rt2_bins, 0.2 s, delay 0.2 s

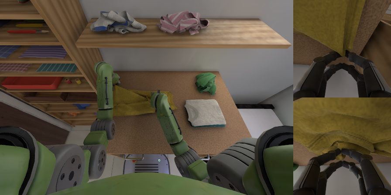R 535 -79 847, 64 -7 -77, 10 100 0, 0, tips 18 -9 144, 18 5 143, -18 5 143, -18 -5 143. L 637 239 880, 43 5 -90, -12 99 0, 0, tips 19 11 147, 18 -3 144, -18 -5 144, -18 5 144. Base. Head 0 57. Camera 108 2 1500, 54 0 -84, 0 -100 0

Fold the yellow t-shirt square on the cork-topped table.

0 128 128 128 128 128 128 255 128 128 128 128 128 128 128 128 128 128 128 128 128 128 129 128 128 128 255 128 128 128 128 128 128 128 128 128 128 128 128 128 128 128 128 128
